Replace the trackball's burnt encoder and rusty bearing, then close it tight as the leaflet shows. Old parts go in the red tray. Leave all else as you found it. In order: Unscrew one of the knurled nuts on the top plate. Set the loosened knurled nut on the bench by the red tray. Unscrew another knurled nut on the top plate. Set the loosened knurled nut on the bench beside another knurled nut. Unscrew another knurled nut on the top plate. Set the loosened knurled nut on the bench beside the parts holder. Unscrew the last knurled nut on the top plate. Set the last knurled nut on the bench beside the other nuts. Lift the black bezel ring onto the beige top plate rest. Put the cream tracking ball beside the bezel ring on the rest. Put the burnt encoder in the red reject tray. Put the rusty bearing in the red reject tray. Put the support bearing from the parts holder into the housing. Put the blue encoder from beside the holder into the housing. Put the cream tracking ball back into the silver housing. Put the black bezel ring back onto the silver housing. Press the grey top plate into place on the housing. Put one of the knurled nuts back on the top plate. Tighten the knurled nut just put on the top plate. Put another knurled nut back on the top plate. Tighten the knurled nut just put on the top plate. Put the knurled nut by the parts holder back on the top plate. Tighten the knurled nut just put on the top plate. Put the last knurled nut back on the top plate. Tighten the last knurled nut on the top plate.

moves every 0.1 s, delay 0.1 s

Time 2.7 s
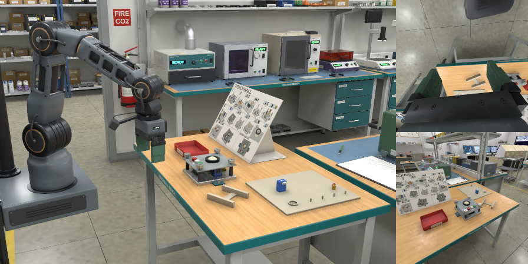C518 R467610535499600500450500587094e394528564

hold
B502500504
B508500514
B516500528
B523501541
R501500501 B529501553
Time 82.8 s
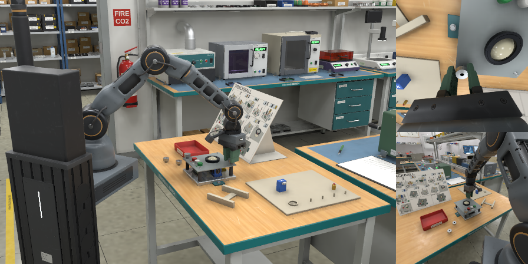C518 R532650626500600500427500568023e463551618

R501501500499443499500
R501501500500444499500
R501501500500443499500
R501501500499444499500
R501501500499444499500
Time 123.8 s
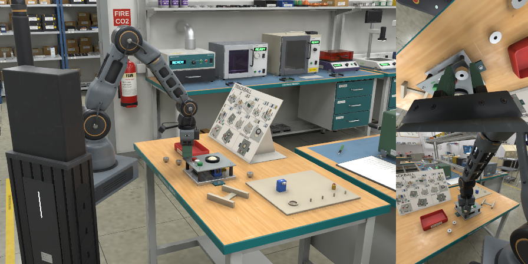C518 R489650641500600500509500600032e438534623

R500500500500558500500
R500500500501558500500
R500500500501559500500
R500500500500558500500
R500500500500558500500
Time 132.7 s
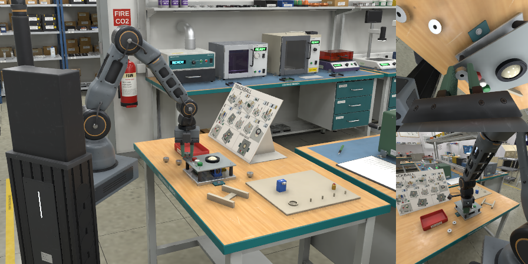C518 R490650641500600500599500510023e438534623

R500499500499443500500
R500498500499443499500
R500498500500443499500
R500498500500443500500
R499498500500442500500
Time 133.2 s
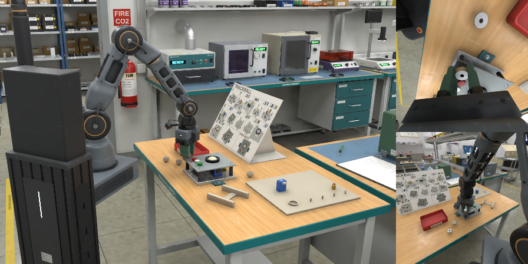C518 R490650641500600500539500592023e438535623

R499498500500443500500
R499498500499443500500
R499497500500442499500
R500497500500443499500
R500497500499444500500
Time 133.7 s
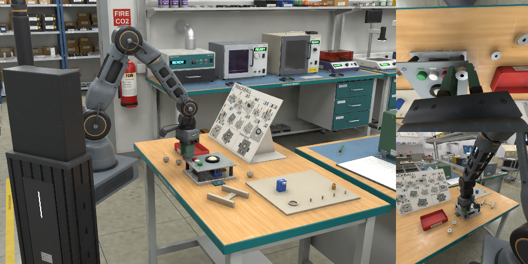C518 R490650641500600500437500578023e438534623

R500497500499444500500
R500497500500442499500
R500497500500442499500
R500497500499443499500
R500496500500443499500
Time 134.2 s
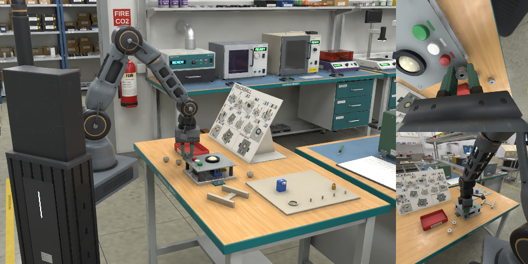C518 R489650641500600500402500482023e438534623

R500496500500443499500
R500496500500443499500
R500496500500447499500
R500496500500467499500
hold
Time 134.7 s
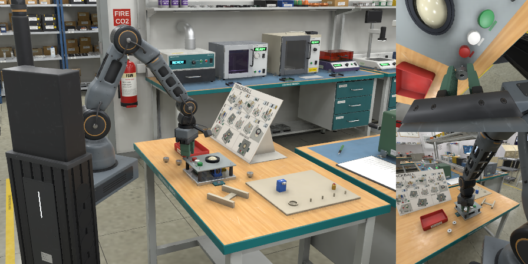C518 R490648641501600500462500407023e438534622

hold
hold
R498489501500501500500
R496479506500505500500
R486486521500517500500
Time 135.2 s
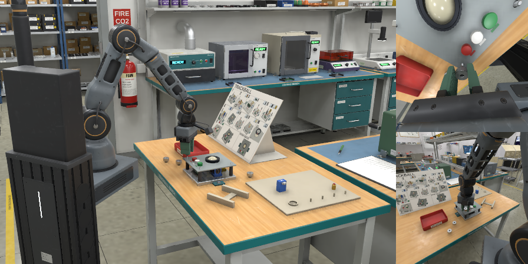C518 R489647642500600500465500406023e436533622

R478502536500529501500
R472513544500535501500
R470517546501537501500
R470519547501538500500
R470520547501538500500
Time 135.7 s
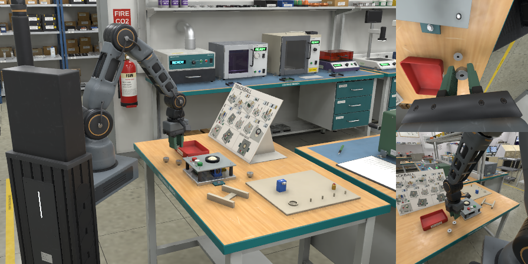C518 R476649662500600500419500441023e432533629

R472519544501536501500
R474518540501533501500
R481520530501524500500
R488521518501514500500
R494522509501507501500
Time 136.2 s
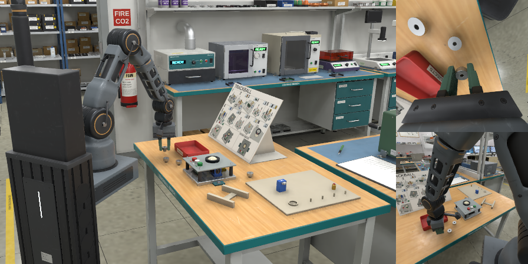C518 R463659682501600500400501493023e433538643

R498520504500503500515
R500513501
hold
hold
hold
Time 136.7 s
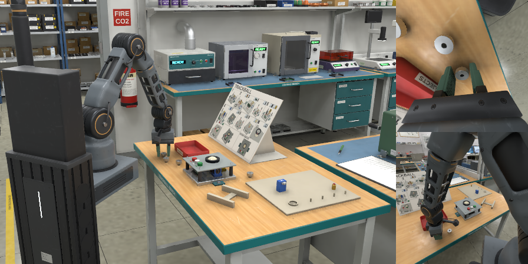C518 R462666684501600500400501497037e436543649

hold
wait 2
R500488499
R502475498500502500500
R511467490500507500500
R521467480500514501538
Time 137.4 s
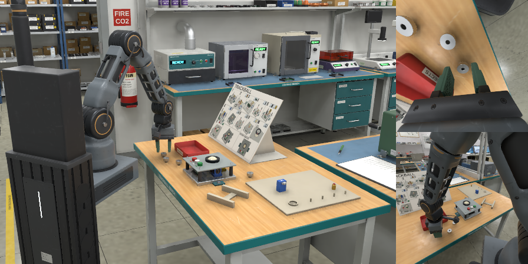C518 R463659683501600500400501500038e433540646

R532475470500521501500
R540483463500526500500
R543488460500528500500
R543488459500528500500
R543488459499528500500
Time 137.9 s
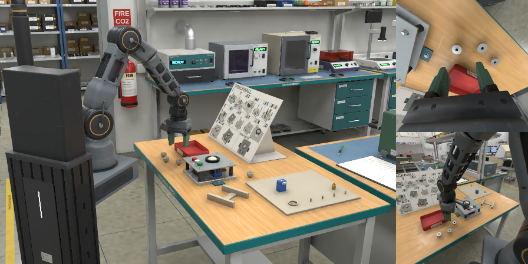C518 R482647665499600500409499542060e435535633

R543488460499528500500
R543488460499528499500
R543489460499528499500
R541494462500526500500
R537501466500524500500
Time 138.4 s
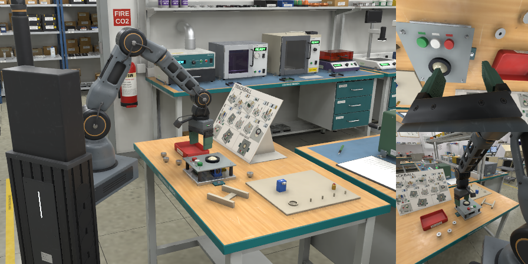C518 R505641644500600500442500582076e442536624

R525513477499516500500
R513521489499508499500
R504516497
hold
R500500500500500500500
